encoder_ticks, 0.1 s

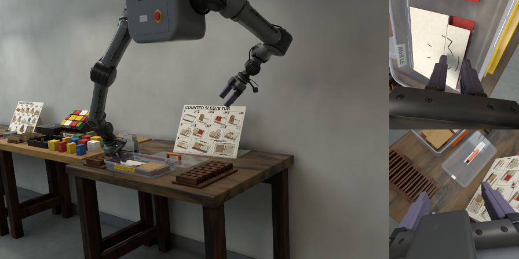R joints 55 15 -76 75 -70 8 -12, 389 71 1141, -39 56 -74, 53 79 32, 94. L joints -40 -1 48 68 -39 -10 79, 9 467 847, 40 5 -91, -91 -11 -41, 26. Torso joints 748. Base. Camera -1108 -1337 1398, 66 73 -19, 73 -68 -6
2675,2218,1178,2896,1247,2137,1907,94,1596,2039,2590,2824,1604,1935,2945,26,748,0,0,2048

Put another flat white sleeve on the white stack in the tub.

2674,2219,1178,2897,1247,2137,1907,94,1579,2028,2588,2885,1607,1860,2972,26,748,0,0,2048
